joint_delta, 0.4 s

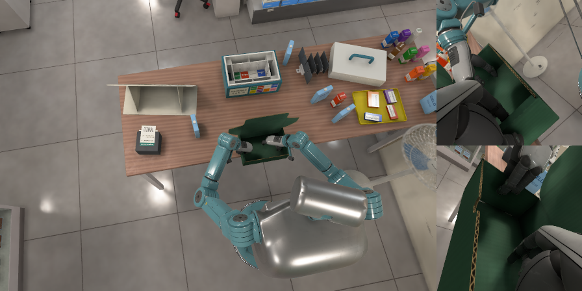R joints 28 14 -35 99 35 -71 -18, 461 -39 796, 1 1 -100, 56 83 2, 49, tips 15 1 124, 15 86 125, 6 44 72. L joints 38 25 -34 96 63 -89 -52, 445 124 834, 1 9 -100, 2 100 9, 0, tips 16 -37 123, 17 -55 122, 6 -45 64. Torso joints 302. Base. Camera 71 331 2278, 29 -6 -96, -19 -98 0

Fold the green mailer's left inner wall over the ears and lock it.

R492500496476497518489497t500504501i500502500m500500500 L487505522487534515471500t505466481i504523488m500500499 T499 B500500500
